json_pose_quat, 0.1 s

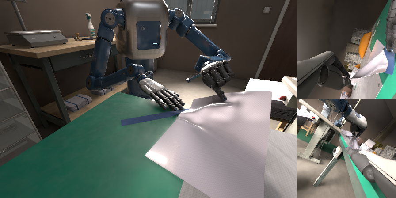R 598 -64 633, 33 14 -93, 85 39 36, 42, tips 79 147 106, 38 204 137, 6 218 145, -25 206 138, -57 175 121. L 827 94 806, 86 2 -50, -40 65 -65, 0, tips 18 -56 178, 24 -74 179, 9 -64 89, -14 -61 80, -31 -59 72. Camera 1182 -333 1062, -83 27 -49, 31 95 0
{"right": {"position": [0.598, -0.064, 0.633], "rotation": [0.102, 0.531, 0.827, 0.153], "gripper": 0.042, "thumb": [0.079, 0.147, 0.106], "index": [0.038, 0.204, 0.137], "middle": [0.006, 0.218, 0.145], "ring": [-0.025, 0.206, 0.138], "little": [-0.057, 0.175, 0.121]}, "left": {"position": [0.827, 0.094, 0.806], "rotation": [0.457, -0.367, 0.786, -0.198], "gripper": 0.000, "thumb": [0.018, -0.056, 0.178], "index": [0.024, -0.074, 0.179], "middle": [0.009, -0.064, 0.089], "ring": [-0.014, -0.061, 0.080], "little": [-0.031, -0.059, 0.072]}}

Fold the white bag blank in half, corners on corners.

{"right": {"position": [0.598, -0.064, 0.634], "rotation": [0.100, 0.532, 0.827, 0.150], "gripper": 0.041, "index": [0.038, 0.203, 0.137], "middle": [0.006, 0.216, 0.147], "ring": [-0.025, 0.205, 0.138]}, "left": {"position": [0.828, 0.094, 0.806], "thumb": [0.022, -0.072, 0.173], "index": [0.026, -0.059, 0.174], "ring": [-0.014, -0.062, 0.079], "little": [-0.030, -0.059, 0.072]}}
